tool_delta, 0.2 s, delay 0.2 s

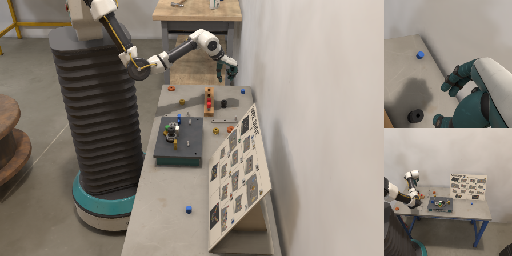R 152 746 1483, 0 100 0, 88 1 47, 35, tips 15 22 125, 23 72 125, 6 72 125, -10 40 66, -21 39 60. Base. Camera 1696, 0 57 82, 100 0 0

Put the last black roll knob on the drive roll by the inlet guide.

R499500511t500500500i500500500m500500500r500500500l500500500 B500500500
